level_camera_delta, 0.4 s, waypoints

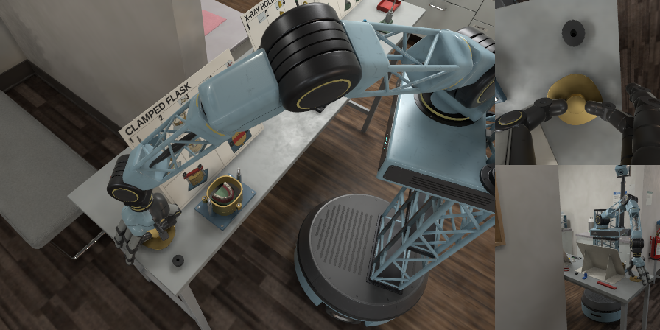R -257 909 389, -2 100 -2, -80 -3 -59, 27, tips 0 -28 158, 30 95 176, 0 22 160, -30 98 175. Base. Camera 924, 0 83 56, 100 0 0

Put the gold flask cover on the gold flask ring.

R499496500500500500485t500514493i500500500m500478488r500498501 B500500500
